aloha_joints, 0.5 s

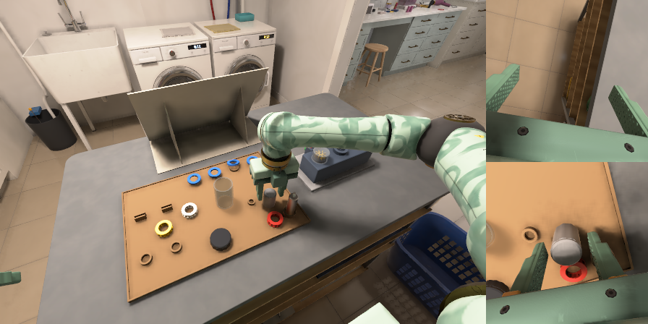R joints 78 54 -82 108 107 -102 98, 462 -258 51, -1 1 -100, -20 -98 0, 50. L joints 28 67 -26 121 80 -92 67, 476 363 80, 42 0 -91, 0 -100 0, 110. Torso joints 287. Base. Head -25 44. Camera 161 -35 526, 65 -30 -70, -42 -91 0
[0.488, 1.162, -0.450, 2.119, 1.391, -1.610, 1.176, 1.00, 1.355, 0.936, -1.430, 1.891, 1.872, -1.788, 1.710, 0.45, 0.287, 0.000, 0.000, 0.000, -0.437, 0.769]

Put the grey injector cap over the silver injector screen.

[0.487, 1.162, -0.450, 2.119, 1.390, -1.609, 1.176, 1.00, 1.342, 0.933, -1.431, 1.886, 1.854, -1.774, 1.704, 0.25, 0.287, 0.000, 0.000, 0.000, -0.437, 0.769]
